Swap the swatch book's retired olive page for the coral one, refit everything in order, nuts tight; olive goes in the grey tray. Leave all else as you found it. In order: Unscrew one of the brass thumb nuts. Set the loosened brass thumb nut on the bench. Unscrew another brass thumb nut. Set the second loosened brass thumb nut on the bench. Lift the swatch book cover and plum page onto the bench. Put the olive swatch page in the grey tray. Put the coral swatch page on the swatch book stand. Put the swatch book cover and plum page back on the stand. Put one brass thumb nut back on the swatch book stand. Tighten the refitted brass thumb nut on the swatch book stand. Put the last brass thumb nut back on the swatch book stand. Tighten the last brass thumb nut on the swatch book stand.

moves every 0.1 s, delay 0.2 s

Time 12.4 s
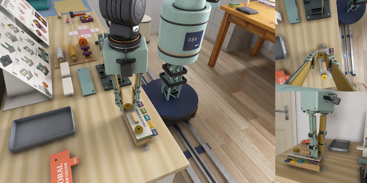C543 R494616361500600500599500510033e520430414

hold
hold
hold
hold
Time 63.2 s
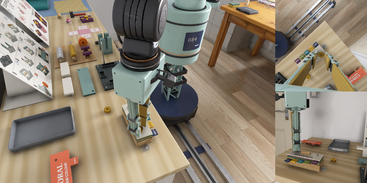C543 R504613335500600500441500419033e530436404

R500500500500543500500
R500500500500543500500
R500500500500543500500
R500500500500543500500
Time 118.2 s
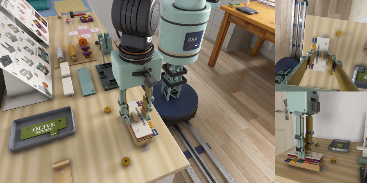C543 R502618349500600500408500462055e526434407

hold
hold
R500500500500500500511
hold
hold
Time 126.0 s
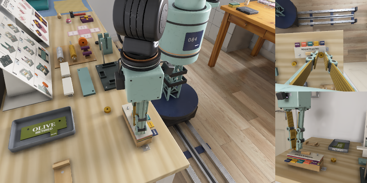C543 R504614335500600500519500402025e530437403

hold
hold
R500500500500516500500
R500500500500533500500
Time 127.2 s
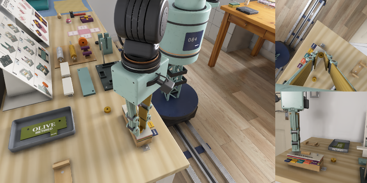C543 R504615335500600500425500434025e530437403

R500500500499542499500
R500500500499541500500
R500500500500541500500
R501500499500541500500
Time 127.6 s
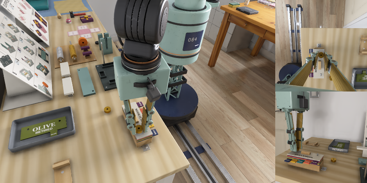C543 R504615335500600500401500489025e530437403

R500500500500542500500
R500500500500542500500
R500500500500541499500
R500500500499541500500
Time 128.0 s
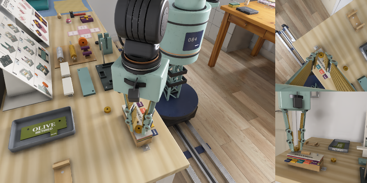C543 R504615335499600500412499547025e530437403

R500500500500541500500
R500500500500542500500
R500500500500541499500
R500500500499541500500
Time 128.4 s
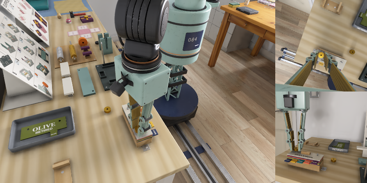C543 R504615335500600500454499589025e530437403

R500500500500542500500
R500500500500542500500
R500500500500541499500
R500500500499541500500
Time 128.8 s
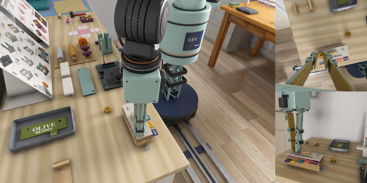C543 R504615335500600501512499599025e530437403

R500500500500542500500
R500500500500542500500
R500500500500541500500
R500500500500541500500
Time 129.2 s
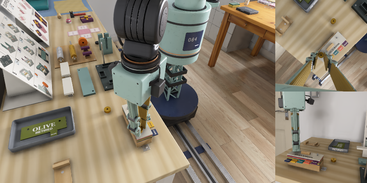C543 R504615335500600500566500575025e530437403

R500500500500542500500
R500500500499542500500
R500500500500542500500
R500500500500534500510
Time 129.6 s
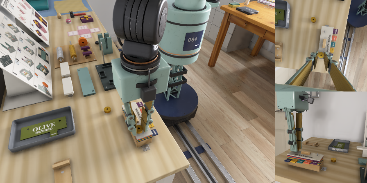C543 R504615335500600500597500524025e530437403

R500500500500519500508
hold
hold
hold
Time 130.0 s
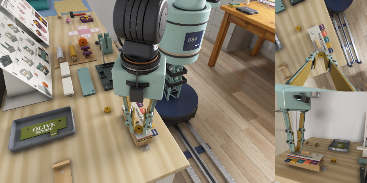C543 R504615335500600500599500484033e530437403

hold
R500497500500491500500
R500495500500482500500
R500496500500471500500
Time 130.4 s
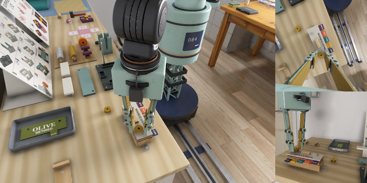C543 R504615335500600500599500489033e530437403

R500499500500462500500
R500500500500457500500
R500499500500457500500
R500500500500458500500
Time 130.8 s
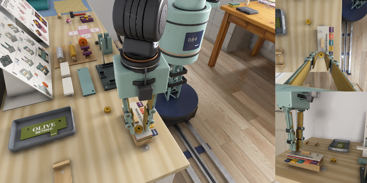C543 R504613335500600500592500538033e530436404

R500500500500458500500
R500500500500457500500
R500500500500457500500
R500500500500457500500
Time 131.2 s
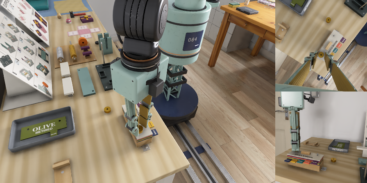C543 R504613335500600500553500585033e530436404

R500500500500457500500
R500500500500457500500
R500500500500458500500
R500500500500458500500
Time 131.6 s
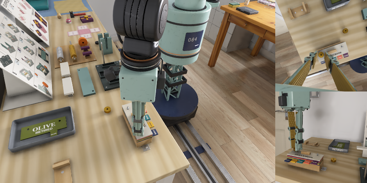C543 R504613335500600500494500600033e530436404

R500500500500458500500
R500500500500457500500
R500500500500457500500
R500500500500457500500
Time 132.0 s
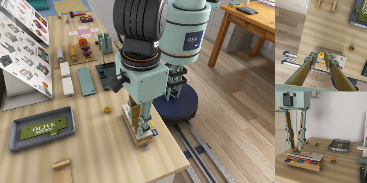C543 R504613335500600500437500578033e530436404

R500500500500458500500
R500500500500458500500
R500500500500457500500
R500500500500457500500
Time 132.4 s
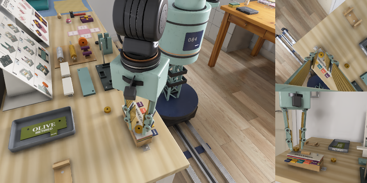C543 R504613335500600500404500528033e530436404

R500500500500457500500
R500500500500458501500
R500500500500458501500
R500500500500458500500
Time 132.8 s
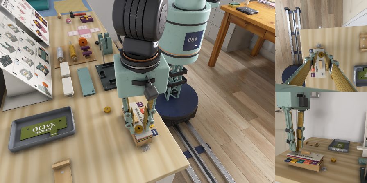C543 R504613335500600500406500466033e530436404

R500500500500457500500
R500500500500457500500
R500500500500457500500
R500500500500457500500
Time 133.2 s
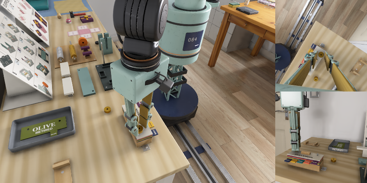C543 R505613335500600500443500418033e530436404

R500500500500457500500
R500500500500458500500
R500500500500458500500
R500500500500458500500
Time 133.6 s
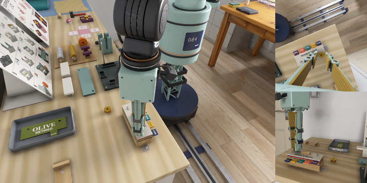C543 R504613335500600500501500400033e530436404

R500501500500461500500
R500504500500470500500
R500505500500481500500
R500503500500491500500
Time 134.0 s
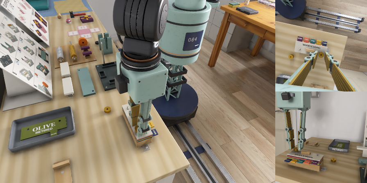C543 R504614335500600500553500415033e530437403

hold
hold
R500500500500501500483
hold
R500500500500500500500
